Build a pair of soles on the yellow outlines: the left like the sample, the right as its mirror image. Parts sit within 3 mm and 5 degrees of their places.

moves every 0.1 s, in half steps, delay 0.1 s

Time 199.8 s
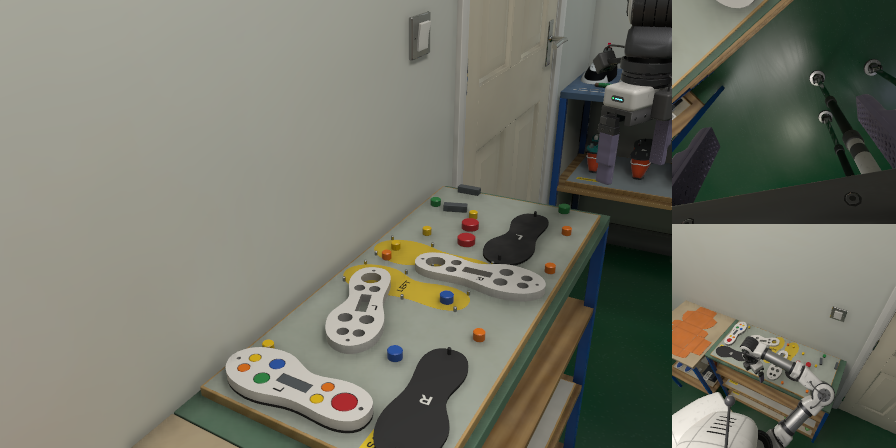C526 R604590462500600500585500553110e654557533

hold
B500502500
B501506500
B501511500
B502517500
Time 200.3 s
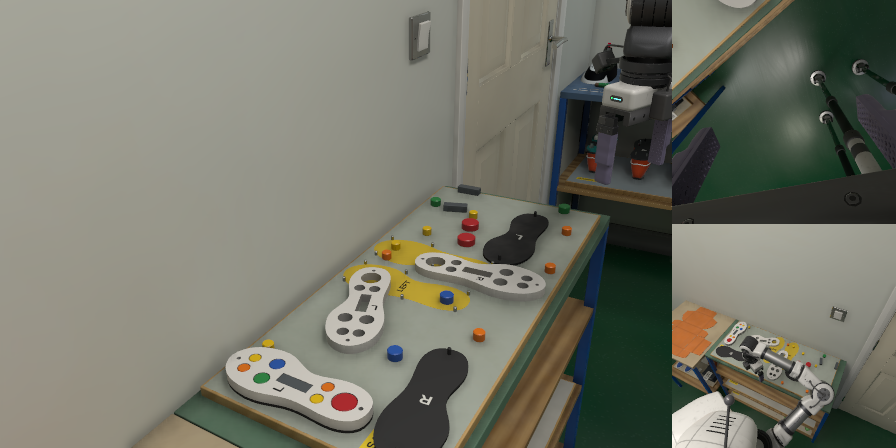C526 R602590462500600500585500553110e652557532

B503523500
B504529500
B504533500
B504537500
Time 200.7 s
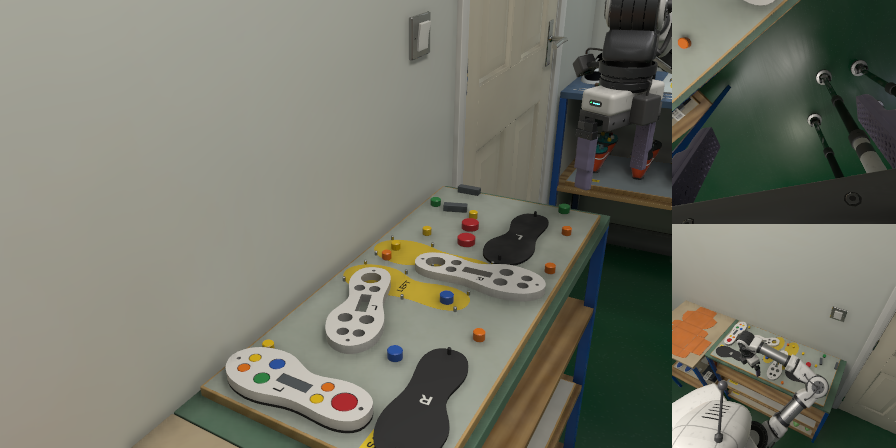C526 R592590457500600500585500553110e641557528

B504540500
B505542500
B505543500
B505544500
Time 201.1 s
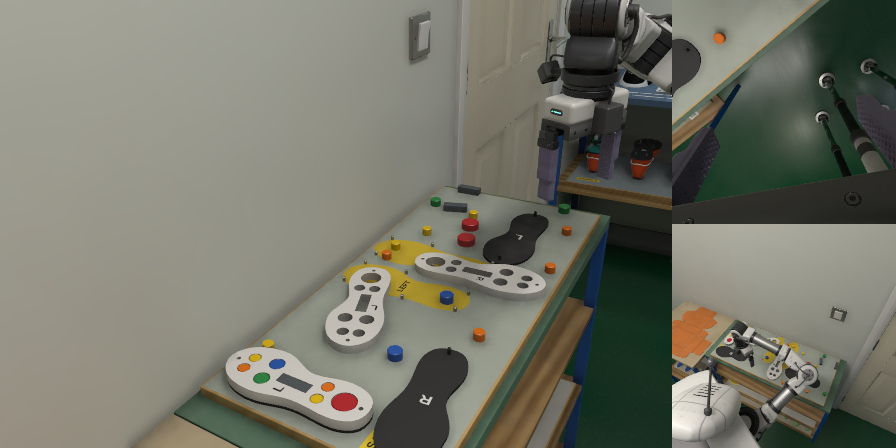C526 R576590449500600500585500553110e626557520

B505544500
B505543500
B505541500
B504538500
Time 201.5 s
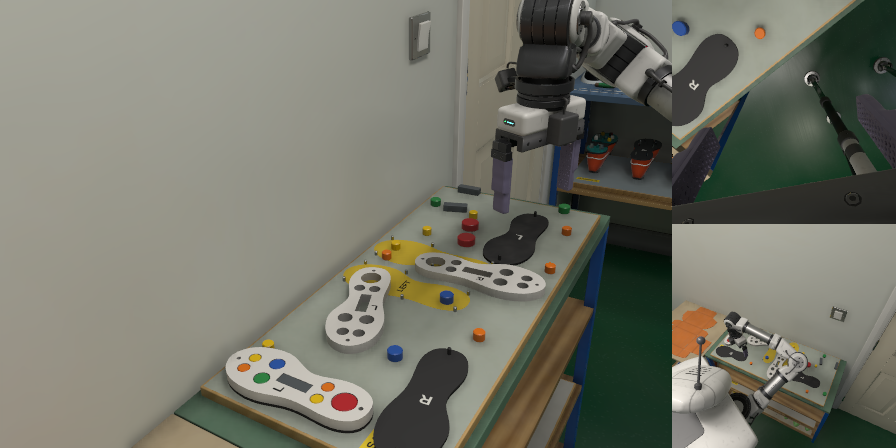C526 R560590442500600500585500553110e609557512

B504534500
B504530500
B503526500
B502521500
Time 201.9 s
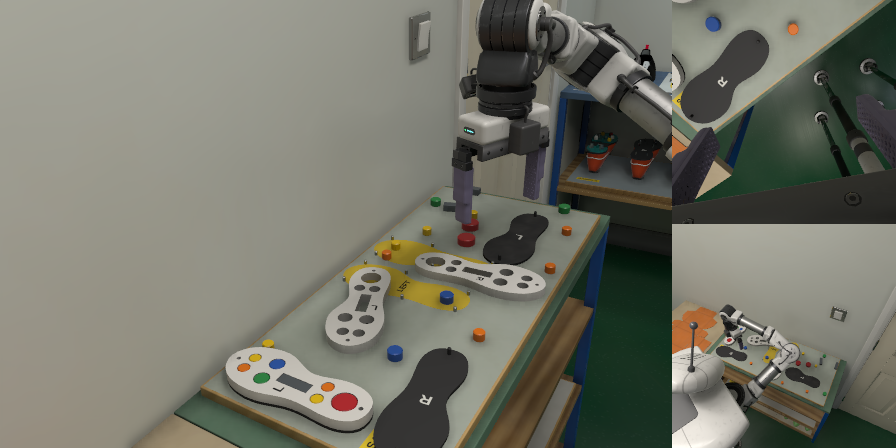C526 R548590436500600500585500553110e598557507

B502516500
B501510500
hold
hold
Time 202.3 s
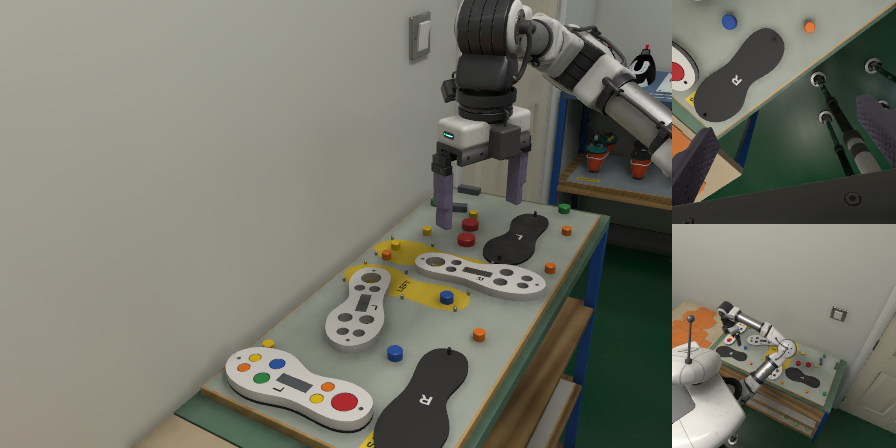C526 R544590434500600500585500553110e593557505

hold
hold
hold
hold
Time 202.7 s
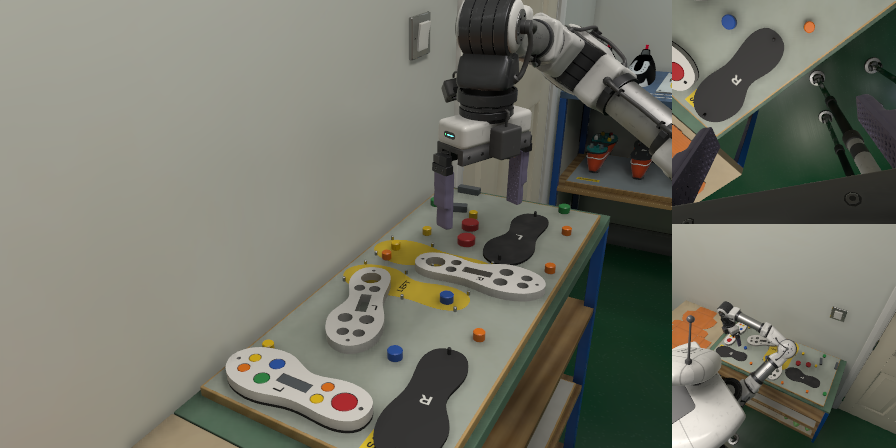C526 R544590434500600500585500553110e594557505

R499502503
R499518517500496500500
R500536535500490500500
R498558558500482500500
R498574574500478500500e552538539
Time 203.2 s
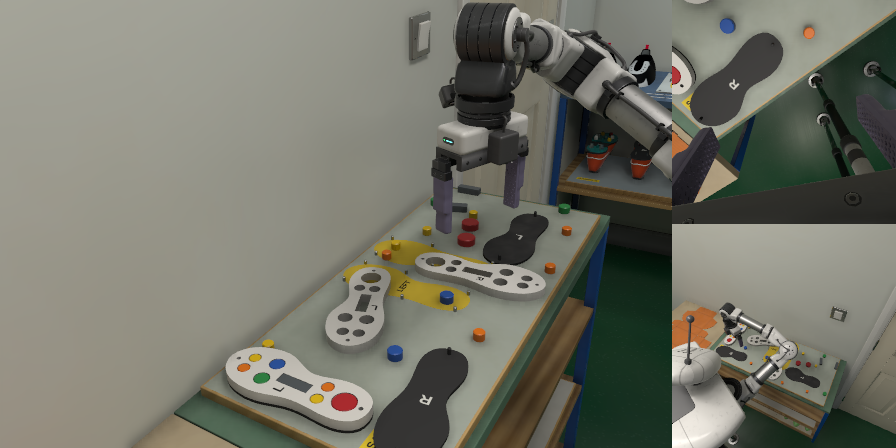C526 R544595439500600499582500557110e596563509

R497584584500476500500e562538540
R497584584500476500500e566530535
R497586584500476500500e562530528
R497584584503476501500
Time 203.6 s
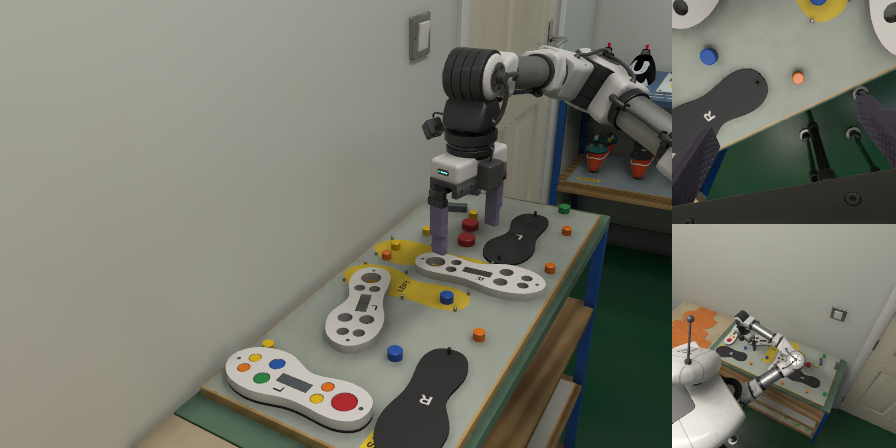C526 R543612455501600499571500570110e610570517

R497582584503476501500
R497580579500476500500
R499566564500482500500
R499546545501488502500
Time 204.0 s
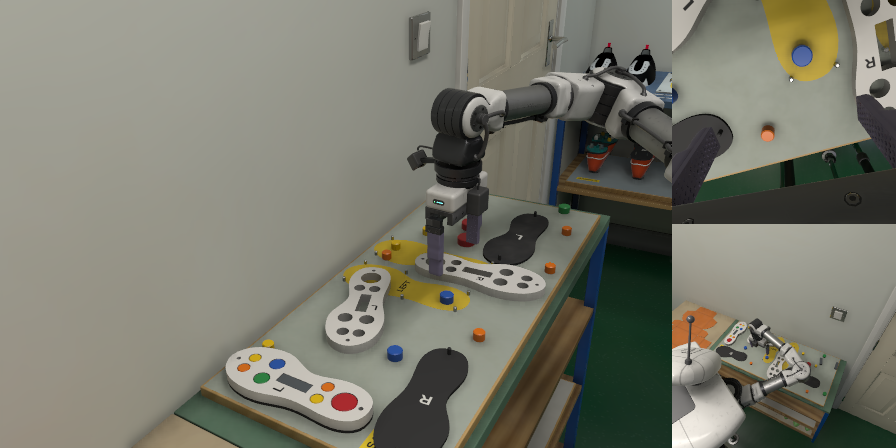C526 R543629472500600499558500581110e618582521

R500522523503492501500
hold
R498500501500500500500
hold
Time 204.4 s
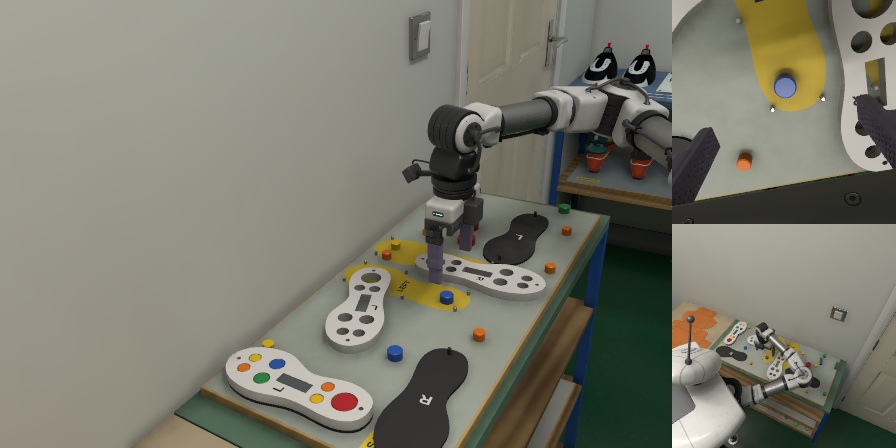C526 R543633476500600500554500584110e620583522

R500502500500500500460
R499516503500500500460
R498530504500500500460
R497540507
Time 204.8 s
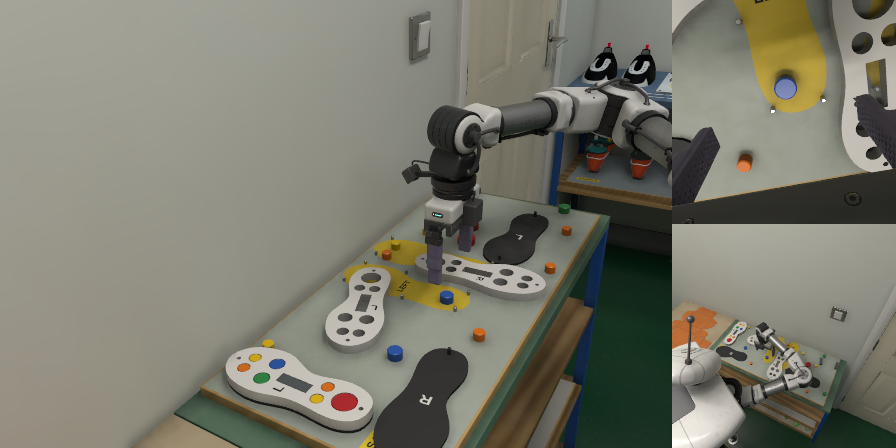C526 R542635477500600500555500584110e620585522

R495544508497500499500
R497546507497502499460
R498546504500502500460
R498540501500500500472
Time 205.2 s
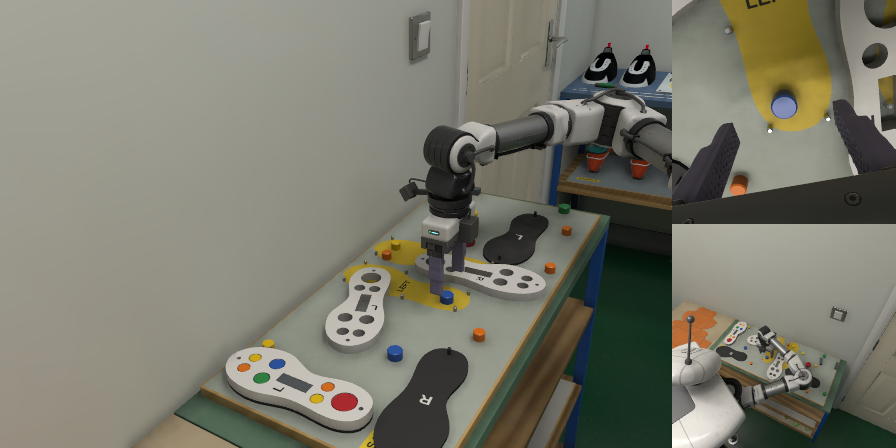C526 R542644478501600499555501583061e620590522

R500532500
R500520500
hold
hold
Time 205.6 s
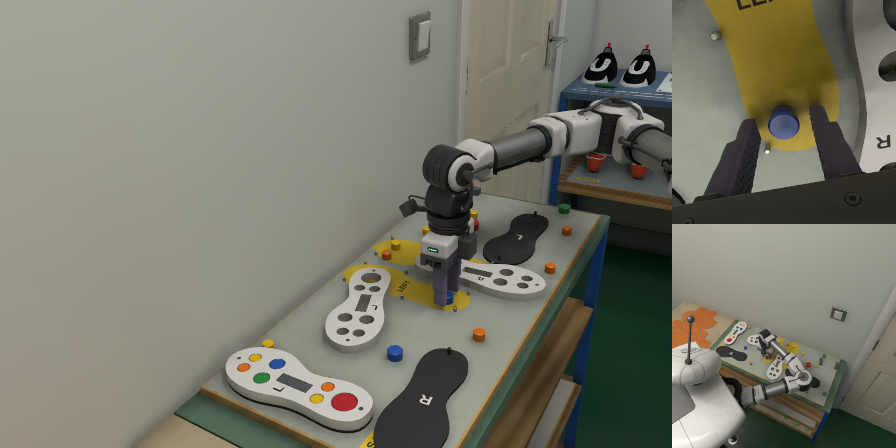C526 R541650478501600499555501583040e620592522

R500498500500500500474
hold
hold
hold
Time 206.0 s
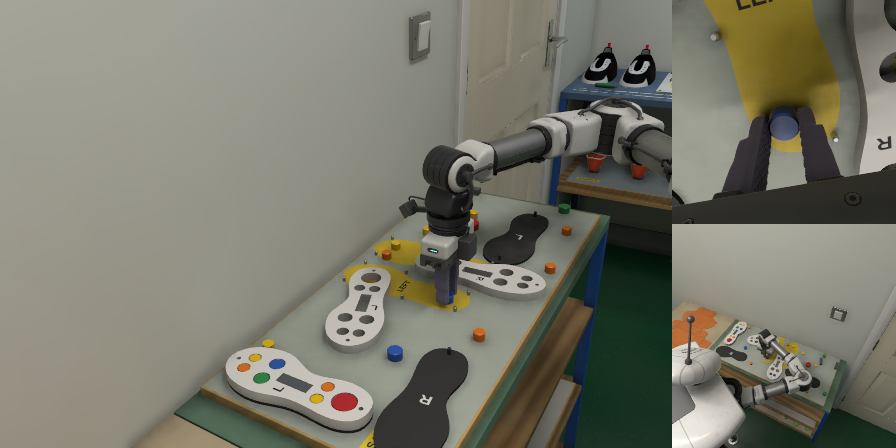C526 R541650478501600499555501583022e620592522

R500496500
R500478500
R499458498500500500490
R497442495
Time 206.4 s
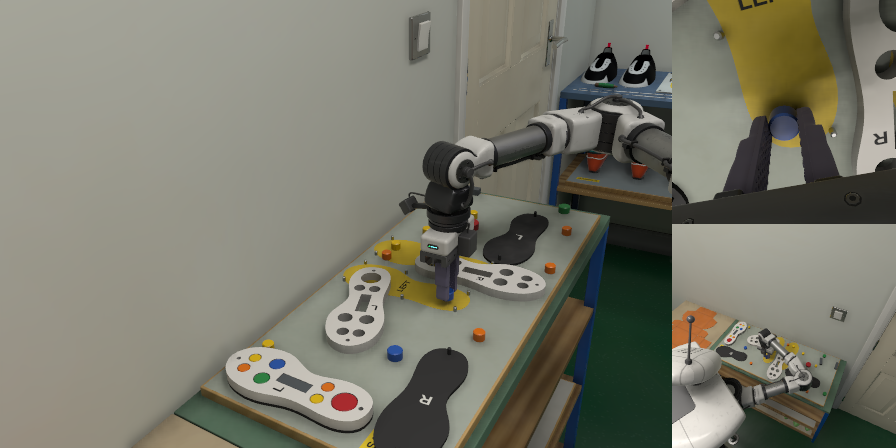C526 R541646478500600499555501583022e620590522

R491440482
R474460450
R459488422
R459518422
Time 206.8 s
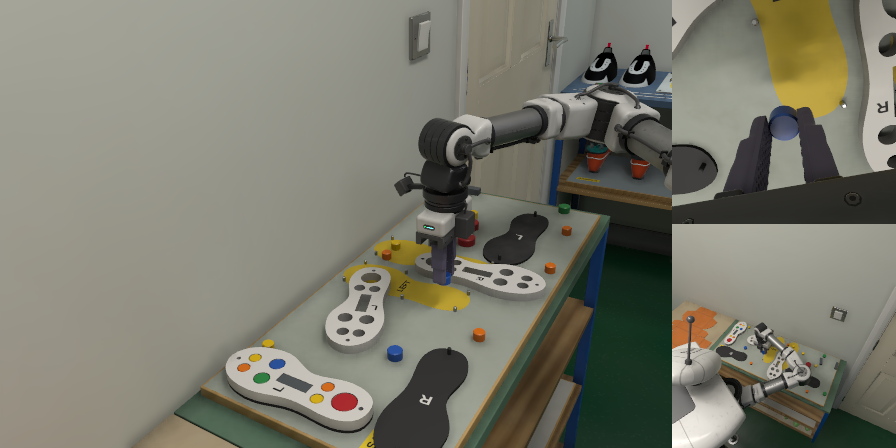C526 R537638469501600499555501583022e611585520

R470536443
R485546472
R497548490
R500540500
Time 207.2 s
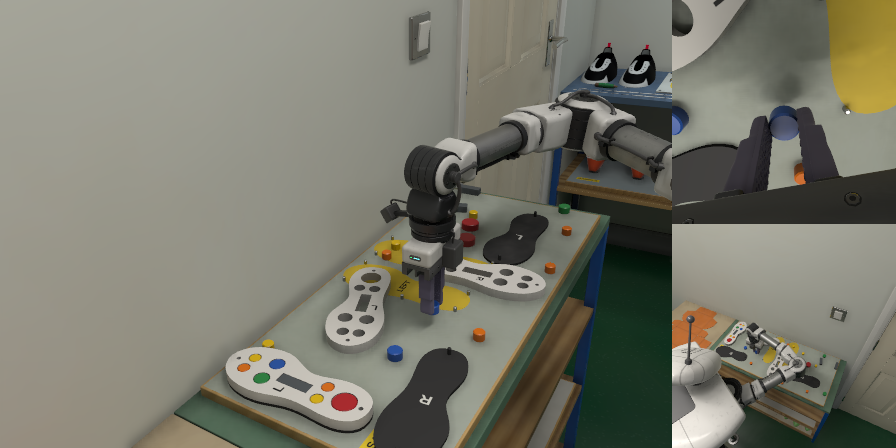C526 R533646461501600499555501584022e603588518

R500528500
R500516500
hold
hold
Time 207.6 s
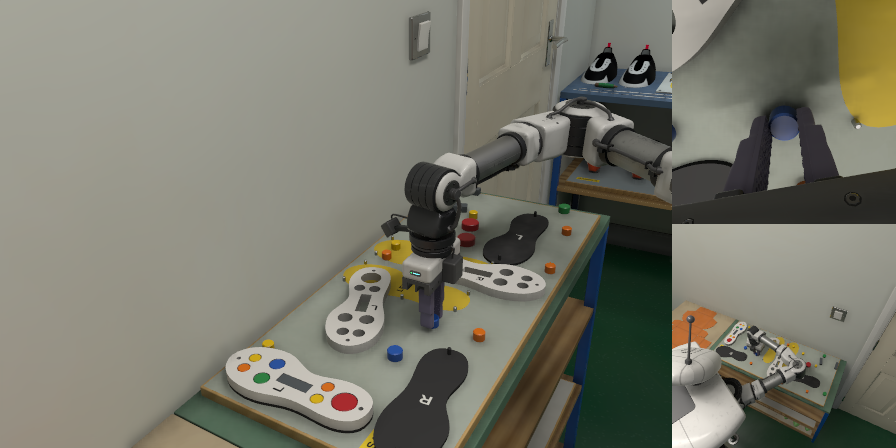C526 R533650461501600499555501583022e603590518

hold
R500498500500500500510
hold
hold
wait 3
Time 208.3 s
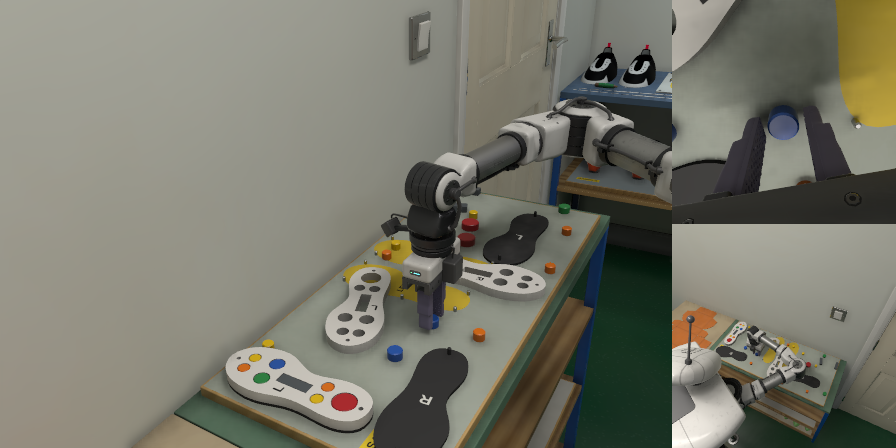C526 R533650461501600499555501583032e603590518

R500490500
R500472500
R497454502500504500500
R493446504500510500500
R479456512500526500540
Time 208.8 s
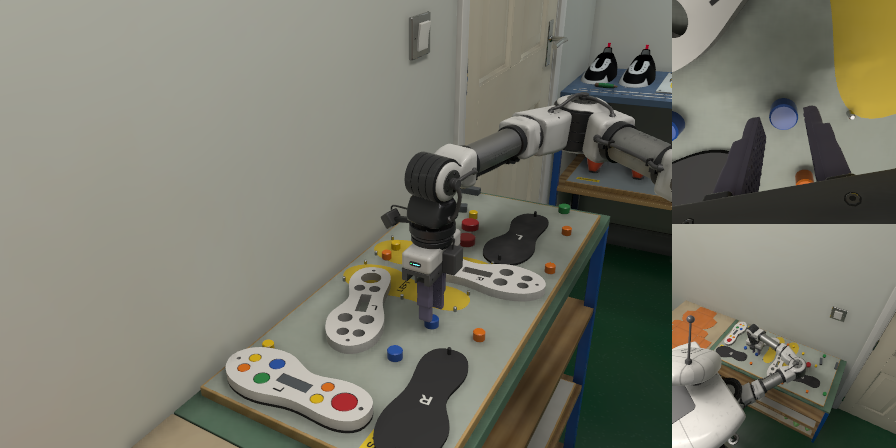C526 R532643461501600499557501582032e603586517

R463478525502548499540
R450496533502566499540e479496492
R445502536500572500540
R446500538501572502540
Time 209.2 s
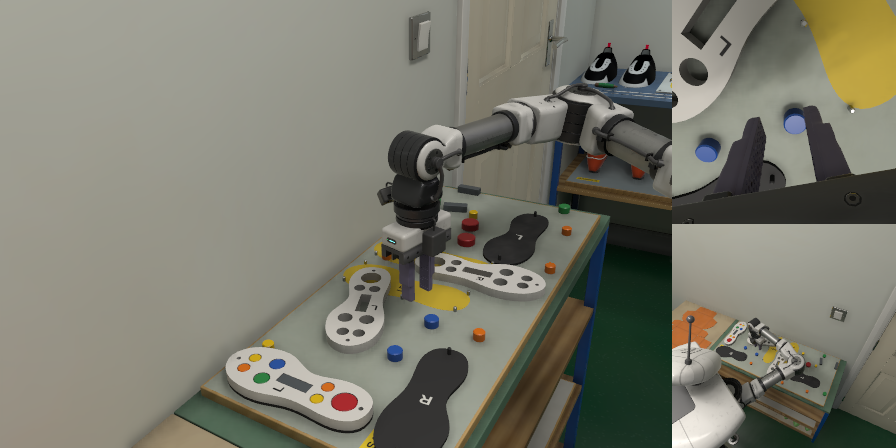C526 R524639466501600499582500557045e599584516

R446500535501572502527
R446502535501572502500
R446506535500570500500
R453510531500560500500
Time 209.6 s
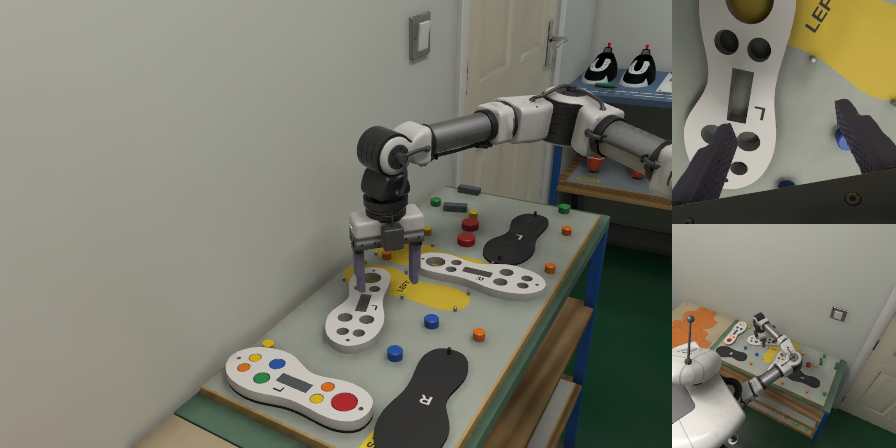C526 R513639474500600499600500508079e594583513

R467512522500546500500
R481510514501528502500
hold
R498500501
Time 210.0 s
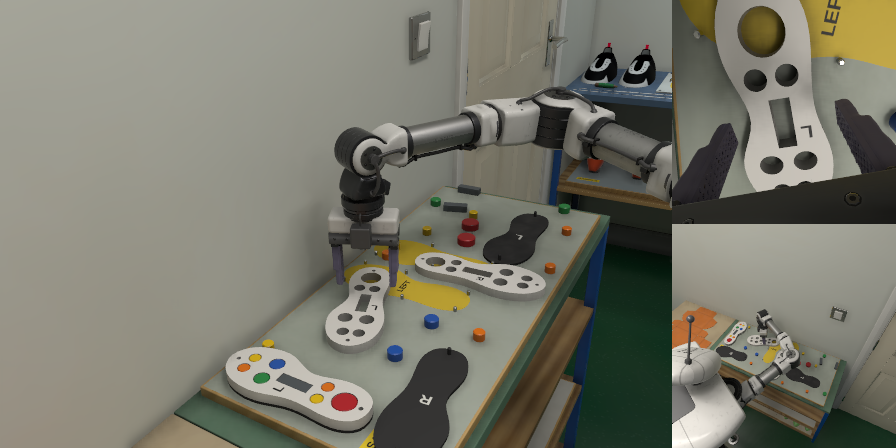C526 R507641478500600499598499479079e591583511

R500500500500500500500
hold
R500508500
R500520500
R500530500
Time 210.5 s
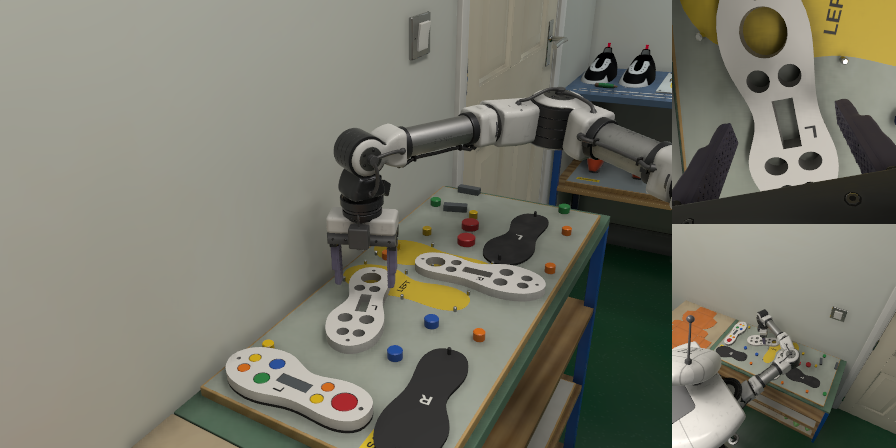C526 R507642478500600499598499479079e591584511

R500532500
R500528500
R500526500
R500518500
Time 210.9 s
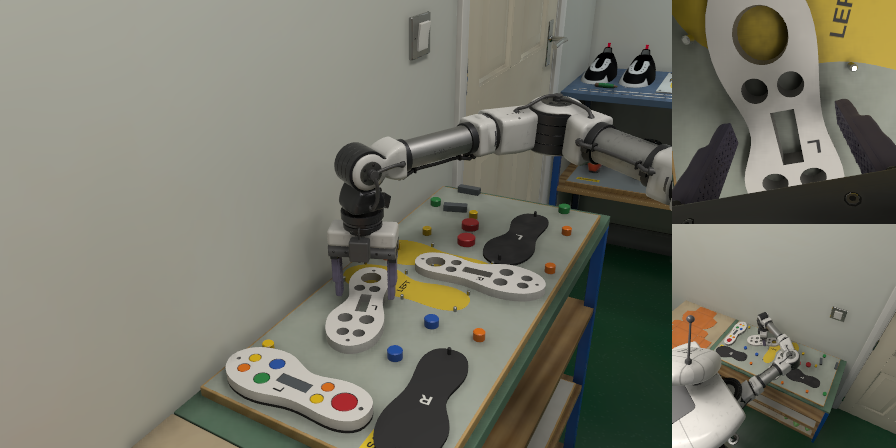C526 R507649478500600499598499479079e590587512

R500510500
hold
hold
R500498500498500501477
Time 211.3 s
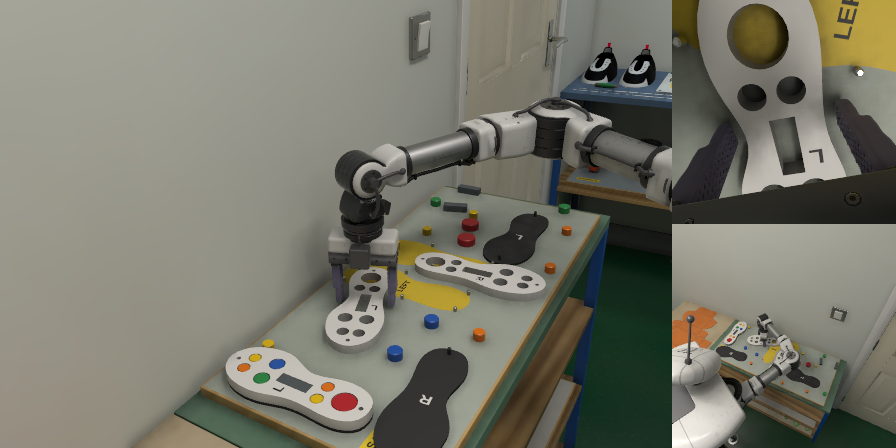C526 R507651478500600499598499479079e590588512

hold
R500500500500500500500
hold
hold
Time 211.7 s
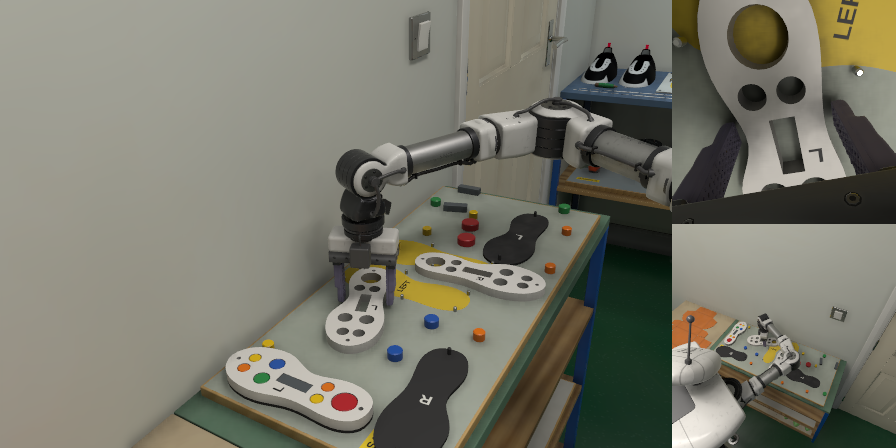C526 R507650478500600499598500479062e591588512

hold
R500488500
R500468500500500500492
R499448498
